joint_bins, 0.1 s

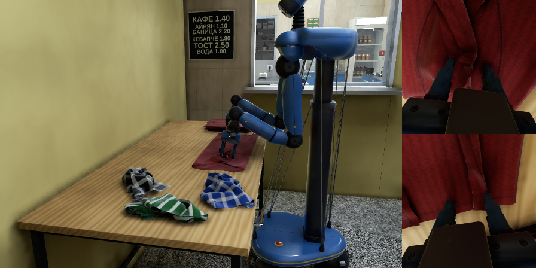R joints 6 -3 124 1 -112 -95, 421 -246 826, 15 0 -99, 99 0 15, 50. L joints 9 -13 134 2 -110 -98, 366 253 831, 19 0 -98, -98 0 -19, 50. Torso joints 617. Base. Camera 112 1869 1359, 23 -94 -25, -97 -23 -2

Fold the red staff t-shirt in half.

128 127 129 128 128 128 135 128 127 129 128 128 128 135 128 128 128 128
